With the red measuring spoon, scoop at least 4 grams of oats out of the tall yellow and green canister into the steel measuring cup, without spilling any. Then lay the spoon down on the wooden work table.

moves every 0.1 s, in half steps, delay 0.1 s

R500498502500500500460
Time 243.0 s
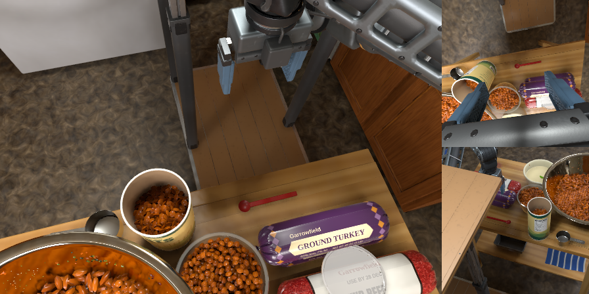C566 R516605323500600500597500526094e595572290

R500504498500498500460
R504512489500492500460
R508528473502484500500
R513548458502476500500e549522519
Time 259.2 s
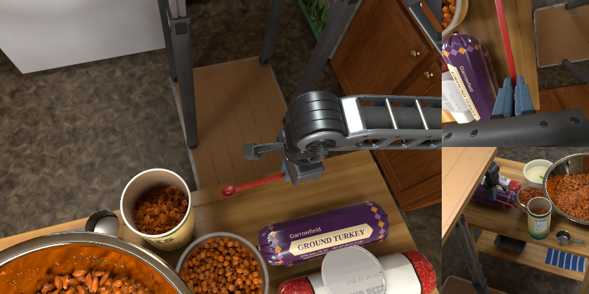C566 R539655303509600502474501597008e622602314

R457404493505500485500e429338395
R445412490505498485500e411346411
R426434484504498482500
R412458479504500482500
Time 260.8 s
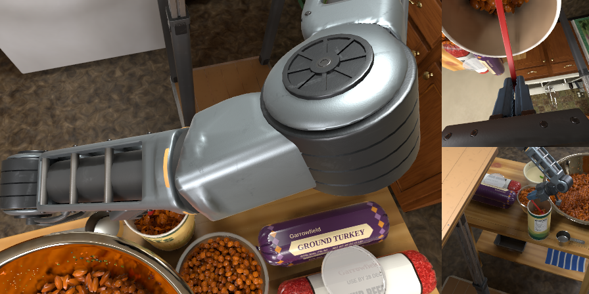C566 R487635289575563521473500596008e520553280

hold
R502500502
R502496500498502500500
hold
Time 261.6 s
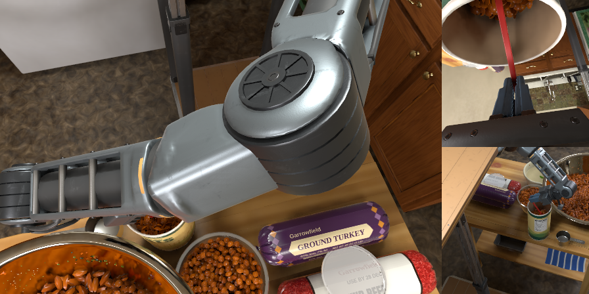C566 R486638288579558521474500596008e516557281

R500530502501500496500
R500534502501500496500
R502536502501500496500
R502538500
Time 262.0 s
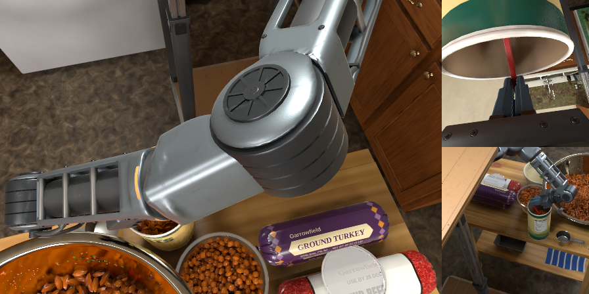C566 R485645288581555522473500596008e513563282

R500536500
R500530502498500508500
R500522502494500517500
R500516502493500521500
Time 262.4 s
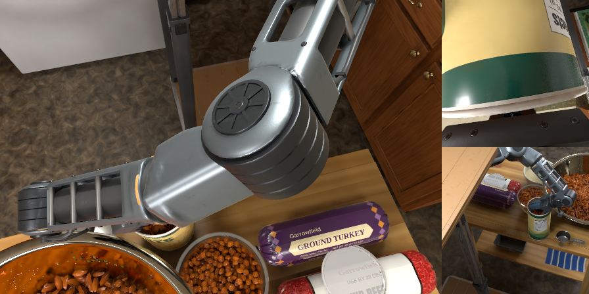C566 R485653288580556522473500596008e512568282

R496512501496500520500
R494506501496500518500
R494500501495500515500
R496488501496500511500
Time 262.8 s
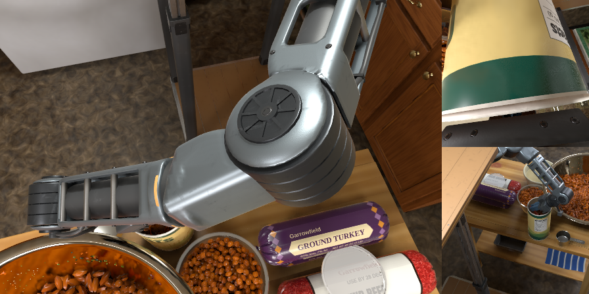C566 R484657287571568519473500596008e517566280

R500478502498500510500
R503472503498500508500
R505470503498500508500
R507470506498500510500
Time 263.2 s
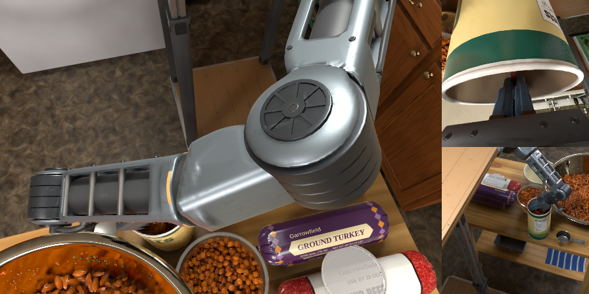C566 R484654287566573518474501596008e521562279

R509470504497500512500
R513472507497500516500
R517476506494500519500
R521480507493500523500
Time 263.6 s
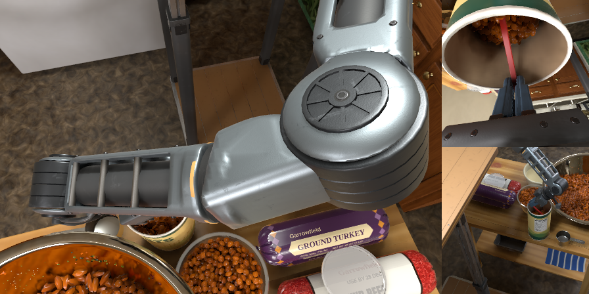C566 R486648288560579516474500597008e528555277

R523480507495498525500
R528478510495498523500
R534476511494500519500
R538480512494500519500
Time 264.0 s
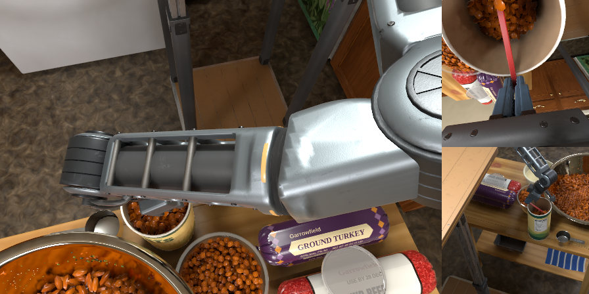C566 R491644289544589512473500596008e543548275

R540482513495500523500
R542488513494500529500e596472510
R539494510491500533500
R530498511490500535500
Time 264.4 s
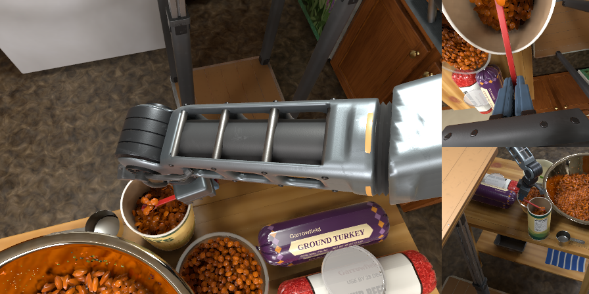C566 R500641292527596507473501596008e562541277

R523500509492500535500
R515500505493500531500
R509500504494500527500
R505500503496500520500
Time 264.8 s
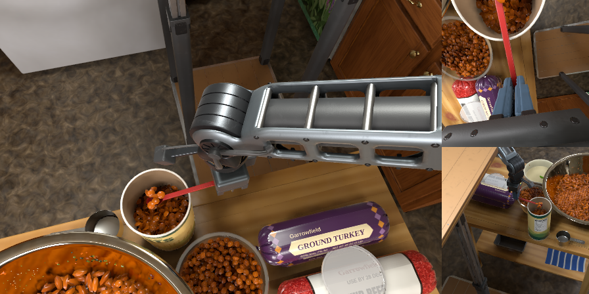C566 R505641293502600500473501596008e583541282

R503498503496500511500
R500498502497500505500
R499498504500500502500
hold
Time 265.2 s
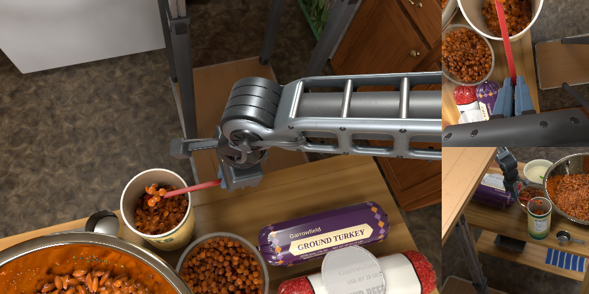C566 R506642293491600497473501596008e590542284

R500496502
hold
hold
R500492502
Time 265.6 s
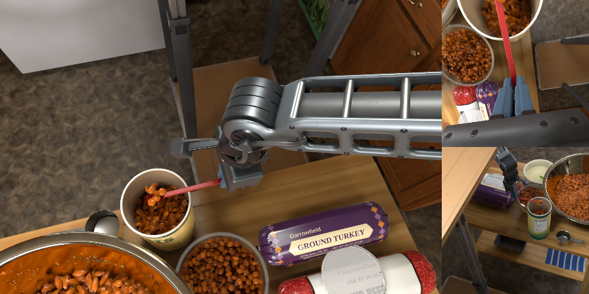C566 R506642294491600497473501596008e591543284

R497486503
R487478512500494500500
R471472522500484500500
R447478538500472500500
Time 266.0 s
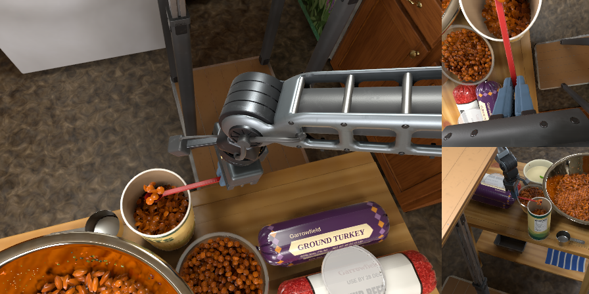C566 R505639294491600497472501596008e590541284

R428488550500464500500
R414494557500458500500
R408496556500456500500
R405498553500456500500e375518481
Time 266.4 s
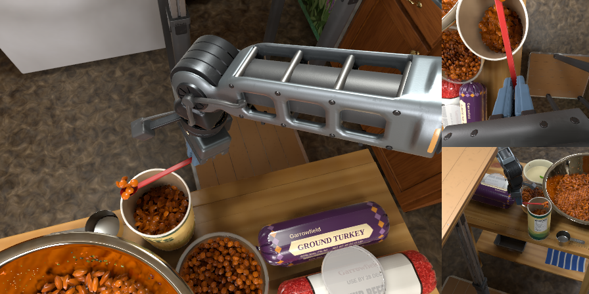C566 R490636304492600494448501585008e572543278

R403498551502456500500
R402498546500458502500
R403506541500458502500
R410528530500462500500
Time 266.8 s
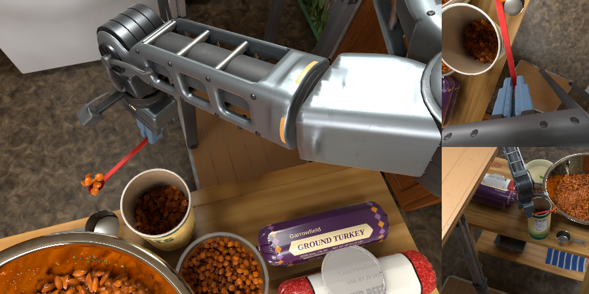C566 R468637314495600492422501563008e544548275

R422552518500468500500
R452572504500480500500
R479582491498490500500
R495588485
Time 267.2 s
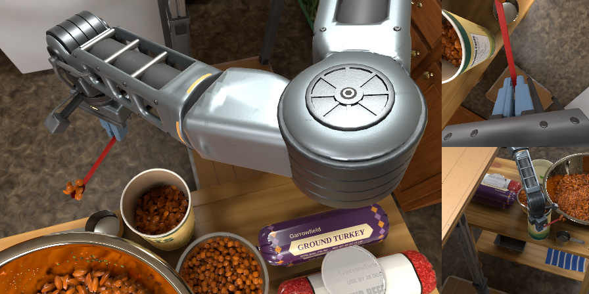C566 R452648318497600491410501543008e524558278

R501588484
R504588482e495550505
R504588482498500500500e490550508
R503584484498500498500
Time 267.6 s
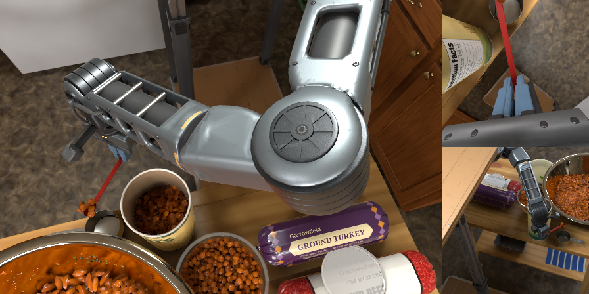C566 R451668314498600490409502541008e522571279

R503580484498500498500
R503572484497500495500
R504560489495500493500
R506536493491500484500
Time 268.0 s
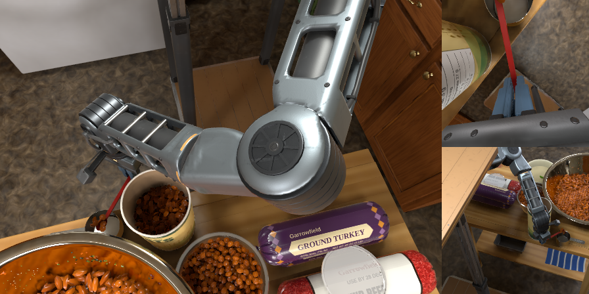C566 R452687310501599489409506541008e520583281

R507516495485500472500
R508506500482500468500
R508502500483500466500
R508498500485500466500
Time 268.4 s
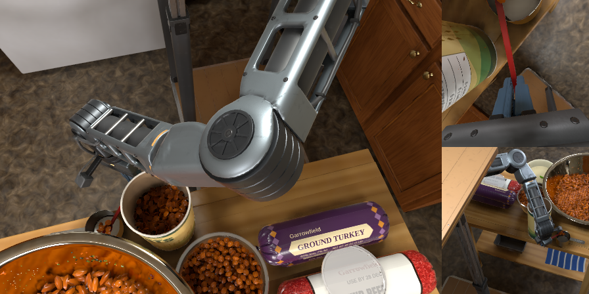C566 R454693309519596480412526540008e508585287

R506498499485500466500
R504498499482500468500
R502498500484500470500
R502496502486500470500
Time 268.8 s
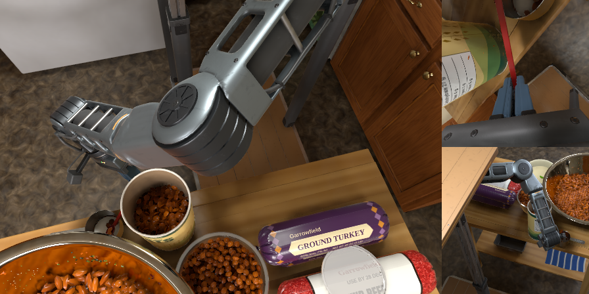C566 R455693308543585470422552535008e494588296

R502496502487500473500
R500496500487500475500
R500498500487502475500
R498498502485502472500
